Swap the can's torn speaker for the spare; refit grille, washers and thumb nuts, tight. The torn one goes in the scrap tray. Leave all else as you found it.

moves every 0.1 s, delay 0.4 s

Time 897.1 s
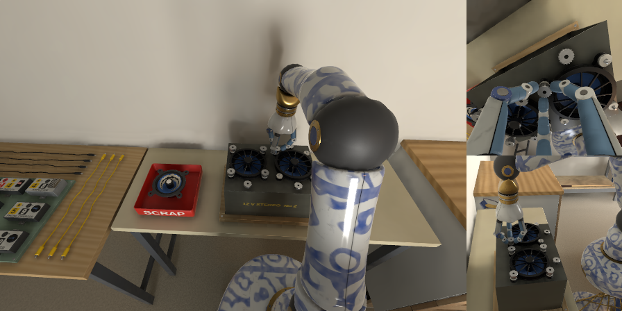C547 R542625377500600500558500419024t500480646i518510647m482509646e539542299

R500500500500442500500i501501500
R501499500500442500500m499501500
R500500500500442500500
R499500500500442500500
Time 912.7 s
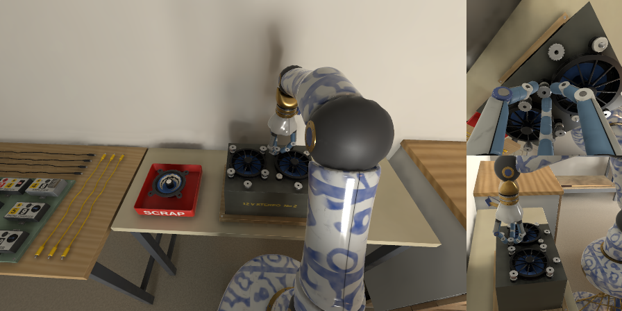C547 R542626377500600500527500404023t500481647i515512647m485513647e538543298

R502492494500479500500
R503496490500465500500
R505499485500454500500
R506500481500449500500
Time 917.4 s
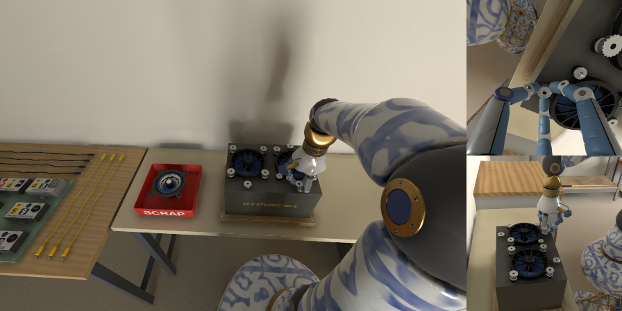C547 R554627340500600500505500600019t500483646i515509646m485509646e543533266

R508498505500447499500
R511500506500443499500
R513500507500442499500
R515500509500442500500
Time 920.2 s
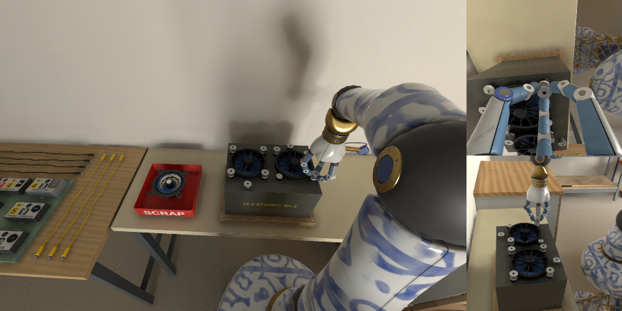C547 R568625348500600500438500422019t500483646i516509646m485509646e546534275

R500500500499557501500
R501500499500558501500t500511495i487493493
R500500499500558500500
R500500499500559500500
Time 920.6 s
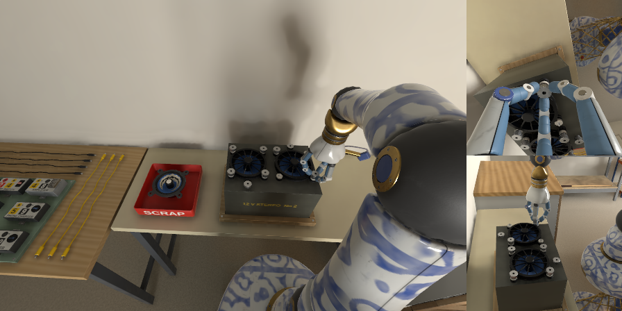C547 R568625348500600500416500445019t500483646i516508646m485509646e546534275

R500500500500559500500
R500500500500558500500
R500500500500558501500
R500500500500559501500
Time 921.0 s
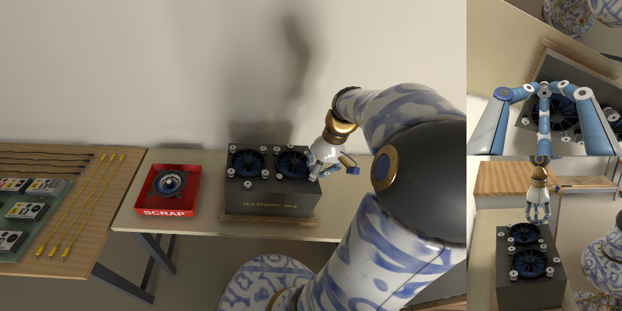C547 R568625348500600500403500525019t500483646i515508646m485509646e545534275

R500500500500558500500
R500500500500558500500
R500499500500558500500i486493493m512491493
R500499500500558501500
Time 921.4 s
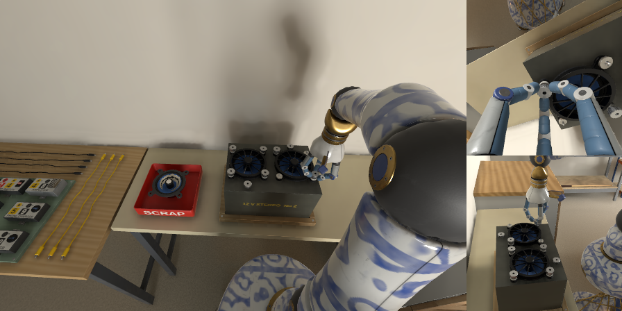C547 R568625348500600500446500584019t500483646i516509646m485509646e545534275

R500500500500558501500
R500500500500559500500
R500500500500558500500
R500499500500558500500
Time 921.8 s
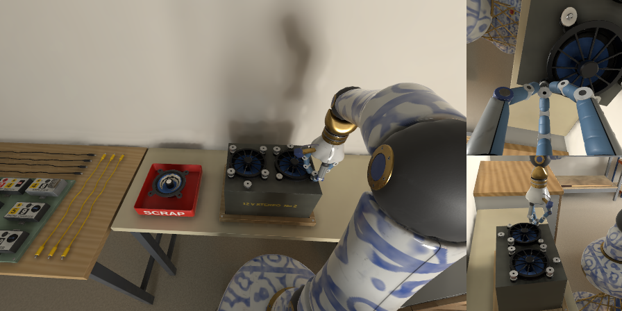C547 R568625348500600500538500593019t500483646i516509646m485509646e545534275

R501499500500559500500
R501500500500558500500
R500500500500558500500
R500499500500558500500
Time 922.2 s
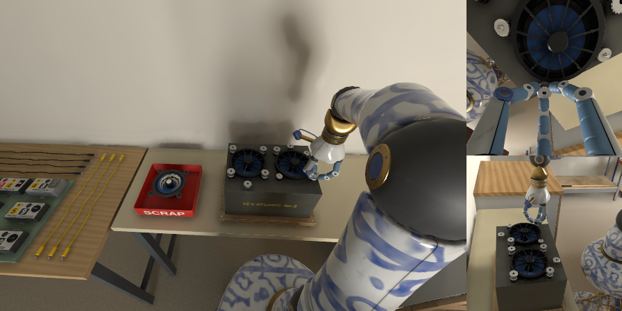C547 R568625348500600500594500533019t500483646i515509646m485508646e544534276

R500499499500558500500
R500500499500558500500
R500500500500551500500
R501499500500542500500
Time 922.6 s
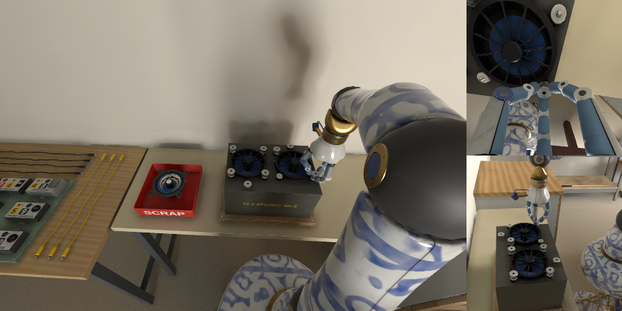C547 R568625348500600500587500451019t500483646i515509646m484508646e544534276

R500499500500525500500
R500499500500509500500
Ri488492494m513493494
hold
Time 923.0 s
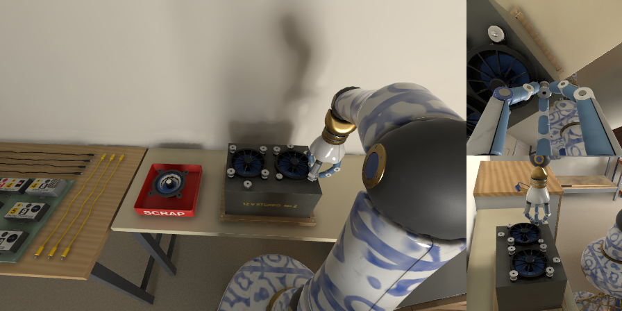C547 R568625348500600500525500403019t500483646i515509646m484508646e544534276

R500499499500500500500t500508496i491494495m510495495
Rt500503499i497498498m504498498
R500498500500498500500t500499500i500501500m499500500
R500498500500490500500t500499500i501501500
R500498500500479500500t500499500i501501500m498501500
R500498500500464500500t500498500i502501500
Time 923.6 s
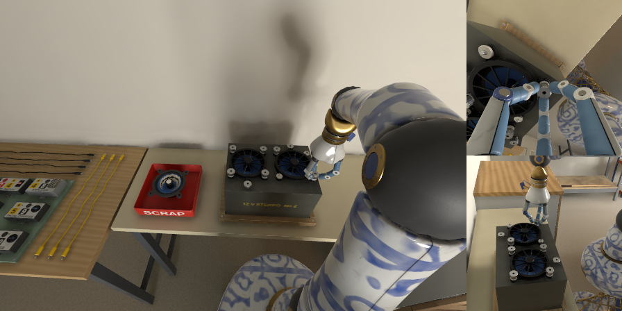C547 R568625348500600500503500400019t500482646i515509646m484508646e544534276

R500499500500450500500t500497499i502501499m498502499
R500500500500444500500
R500500500500442500500i501500500m499501500
R500500500500442500500i501500501m499501501
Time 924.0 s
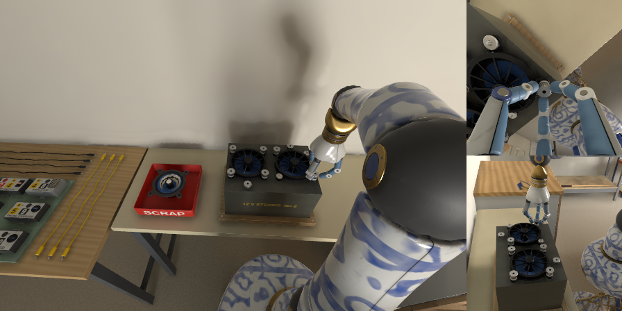C547 R568625348500600500524500403024t500480647i517510647m482509647e544534276

R500500500500441500500t500500501i501500501
R500499500501442500500
R501499500501442500500i501500500m500501500
R500500500500442500500
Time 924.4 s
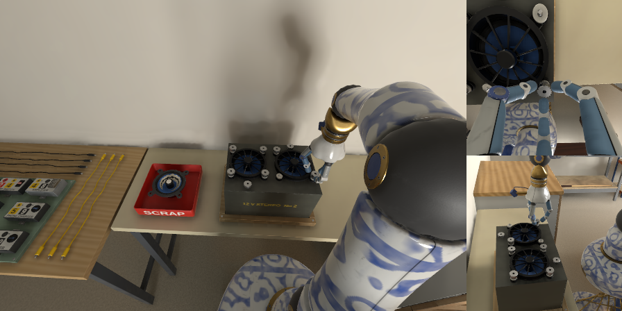C547 R568625348500600500587500451028t500477646i519511646m481510646e544534276

R500500500500442500500
R500500500500442500500
R500499500500442500500
R500499500500442499500
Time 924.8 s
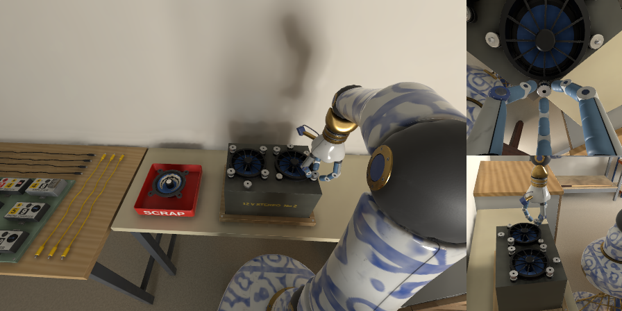C547 R568624348500600500594500533029t500477647i520511647m480511647e544534275

R500500500500441499500
R500500499500442500500
R500500500500442500500
R500499500500442500500
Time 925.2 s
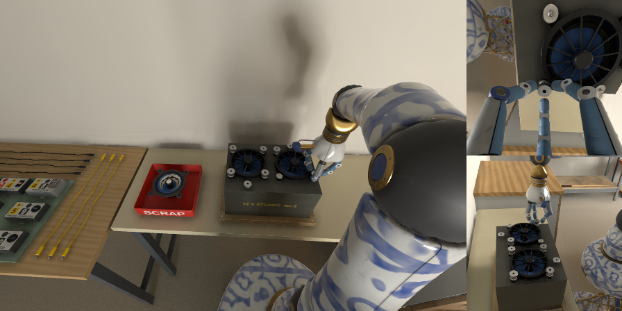C547 R568624348500600500538500592029t500477647i520511647m480512647e545534275

R501499500500442500500
R500500500500442500500
R500500500500442499500
R500500500500441499500
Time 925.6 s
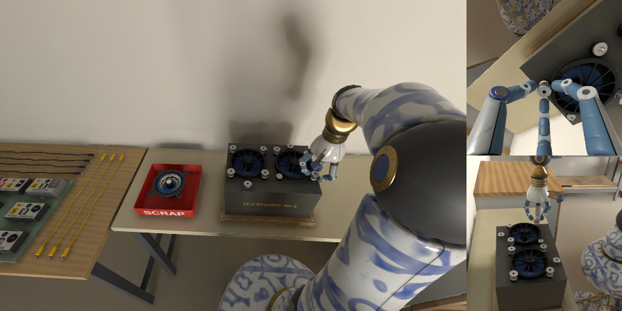C547 R568624348500600500456500590029t500477647i520511647m480512647e545534275

R500500500500441500500
R500500500500442500500
R500499499500443500500
R500499499500449500500
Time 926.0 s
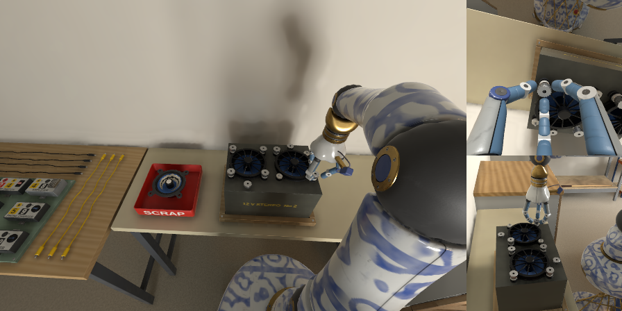C547 R568624348500600500407500536029t500477647i520511647m480512647e545534275

R500500500500458500500
R500500500500475500500
hold
hold
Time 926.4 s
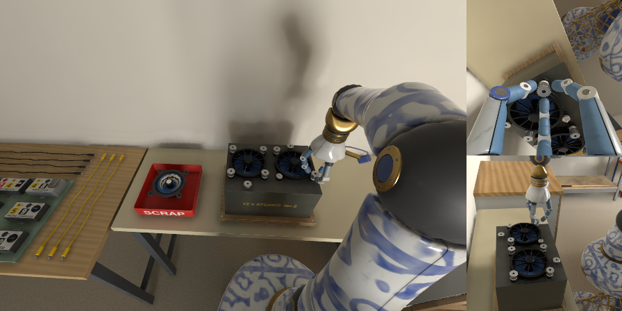C547 R568624348500600500416500446029t500477647i520511647m480512647e546534275

hold
R500501500t500504500i497499500m502498500
Rt500506500i495498500m504497500
R500501500501501500500t500506500m504497500
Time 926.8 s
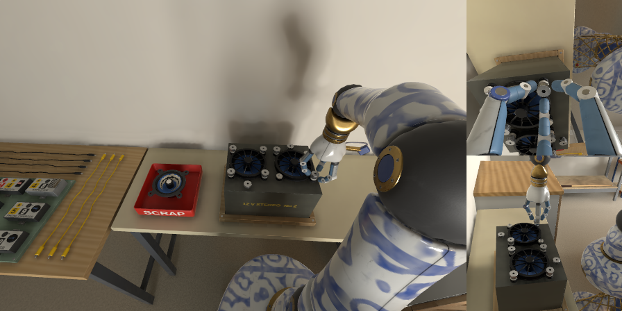C547 R568624348500600499436500423029t500477647i520511647m480512647e546534275

R500501500t500500499i495497500m505498500
R500501500500502500500i495497500m501500500
R500501500499503500500t500507497i496497497m505497497
R500501500500509500500t500512496i491495494m510494494
R500501500500519500500t500514495i487493492m514491492
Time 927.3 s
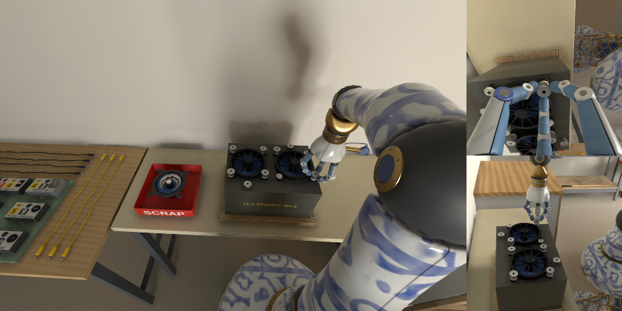C547 R568625348500600500435500424022t500481648i516510647m483510647e546534275

R500500500500535500500t500509497i491495496m510493495
R500500500500549500500m509492495
R500500500500556500500t500510496i490495495m510491494
R500500500500558500500t500511496i488494494m511490494
